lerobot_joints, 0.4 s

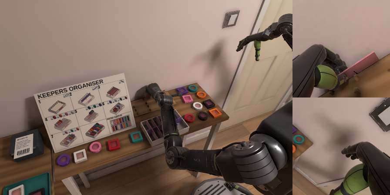R joints 72 65 -33 114 -107 102 -144, 450 -333 1077, 0 0 -100, 100 0 0, 96, tips 15 -12 123, 21 106 124, 4 106 125, -13 107 122, -28 104 102. L joints 39 13 -31 76 6 -39 24, 697 110 822, 51 -9 -86, -84 17 -51, 0, tips 15 -40 124, 24 -54 125, 6 -54 125, -10 -40 61, -21 -39 55. Torso joints 354. Base. Camera -24 613 1621, 61 -39 -69, -54 -84 -1
{"right_j1.pos": 71.7, "right_j2.pos": 64.7, "right_j3.pos": -32.8, "right_j4.pos": 113.8, "right_j5.pos": -107.3, "right_j6.pos": 102.3, "right_j7.pos": -143.8, "right_grip.pos": 100, "right_thumb_x.pos": 14.9, "right_thumb_y.pos": -11.9, "right_thumb_z.pos": 123.1, "right_index_x.pos": 21.1, "right_index_y.pos": 105.6, "right_index_z.pos": 124.2, "right_middle_x.pos": 3.9, "right_middle_y.pos": 106.2, "right_middle_z.pos": 125.3, "right_ring_x.pos": -12.6, "right_ring_y.pos": 106.7, "right_ring_z.pos": 121.6, "right_little_x.pos": -28.2, "right_little_y.pos": 104.3, "right_little_z.pos": 102.2, "left_j1.pos": 39.2, "left_j2.pos": 13.3, "left_j3.pos": -31.5, "left_j4.pos": 75.7, "left_j5.pos": 6.0, "left_j6.pos": -39.4, "left_j7.pos": 24.2, "left_grip.pos": 0, "left_thumb_x.pos": 15.3, "left_thumb_y.pos": -40.4, "left_thumb_z.pos": 124.0, "left_index_x.pos": 23.8, "left_index_y.pos": -54.2, "left_index_z.pos": 125.0, "left_middle_x.pos": 6.2, "left_middle_y.pos": -53.8, "left_middle_z.pos": 125.0, "left_ring_x.pos": -9.7, "left_ring_y.pos": -40.4, "left_ring_z.pos": 61.1, "left_little_x.pos": -20.6, "left_little_y.pos": -39.2, "left_little_z.pos": 54.9, "t1.pos": 354.2, "forward.pos": 0.0, "left.pos": 0.0, "turn_left.pos": 0.0}

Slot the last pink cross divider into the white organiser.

{"right_j1.pos": 71.7, "right_j2.pos": 64.7, "right_j3.pos": -32.8, "right_j4.pos": 113.9, "right_j5.pos": -107.3, "right_j6.pos": 102.3, "right_j7.pos": -143.8, "right_grip.pos": 100, "right_thumb_x.pos": 14.9, "right_thumb_y.pos": -11.9, "right_thumb_z.pos": 123.1, "right_index_x.pos": 21.1, "right_index_y.pos": 105.6, "right_index_z.pos": 124.2, "right_middle_x.pos": 3.9, "right_middle_y.pos": 106.2, "right_middle_z.pos": 125.3, "right_ring_x.pos": -12.6, "right_ring_y.pos": 106.7, "right_ring_z.pos": 121.6, "right_little_x.pos": -28.2, "right_little_y.pos": 104.3, "right_little_z.pos": 102.2, "left_j1.pos": 39.3, "left_j2.pos": 13.6, "left_j3.pos": -31.4, "left_j4.pos": 77.1, "left_j5.pos": 6.4, "left_j6.pos": -40.7, "left_j7.pos": 24.1, "left_grip.pos": 0, "left_thumb_x.pos": 16.3, "left_thumb_y.pos": -51.2, "left_thumb_z.pos": 120.1, "left_index_x.pos": 22.8, "left_index_y.pos": -49.3, "left_index_z.pos": 123.1, "left_middle_x.pos": 5.5, "left_middle_y.pos": -49.1, "left_middle_z.pos": 122.7, "left_ring_x.pos": -9.8, "left_ring_y.pos": -40.4, "left_ring_z.pos": 58.1, "left_little_x.pos": -20.6, "left_little_y.pos": -39.2, "left_little_z.pos": 52.9, "t1.pos": 354.2, "forward.pos": 0.0, "left.pos": -0.1, "turn_left.pos": 0.0}
